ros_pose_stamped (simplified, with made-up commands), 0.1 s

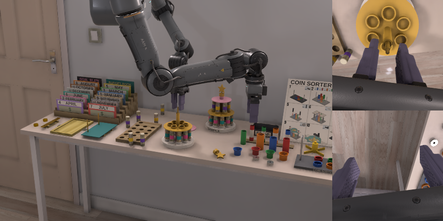R 483 -87 287, 0 0 -100, 0 100 0, 94. L 183 291 184, 1 0 -100, 83 -56 0, 29. Base. Camera 309 -1626 824, -9 94 -32, 100 9 -1
right_pose: {position: {x: 0.4832, y: -0.0870, z: 0.2867}, orientation: {x: 0.000, y: 1.000, z: 0.000, w: 0.000}}
right_gripper: {position: 0.0940}
left_pose: {position: {x: 0.1834, y: 0.2908, z: 0.1844}, orientation: {x: 0.883, y: 0.470, z: 0.002, w: 0.001}}
left_gripper: {position: 0.0292}
base: {forward: 0.0000, left: 0.0000, turn_left: 0.000}

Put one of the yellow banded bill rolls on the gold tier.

left_pose: {position: {x: 0.1784, y: 0.3014, z: 0.2334}, orientation: {x: 0.881, y: 0.473, z: 0.001, w: 0.001}}
